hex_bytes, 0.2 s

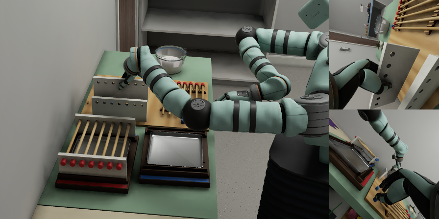R 230 810 1244, -50 87 2, -87 -50 2, 15, tips 13 26 105, 17 53 105, 4 53 106. L -117 769 1335, -50 86 4, -8 0 -100, 7, tips 13 -30 104, 20 -49 105, 6 -49 105. Base. Camera 890, 2 54 84, 100 -4 0

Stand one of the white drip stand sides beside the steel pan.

7F37FB800800800800D198008008008008008008008008008518B963A7F68147F4FFF800800800800800800800800800800800800
